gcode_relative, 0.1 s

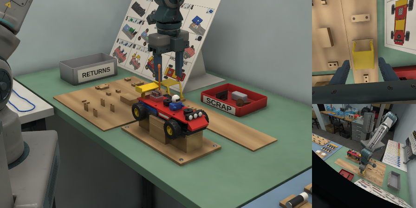R 399 -424 77, 0 0 -100, 52 -86 0, 62. Base. Camera -752 -260 476, 92 -10 -39, -11 -99 -1

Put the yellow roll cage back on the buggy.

G91 G1 X0.1 Y-0.1 Z-2.8
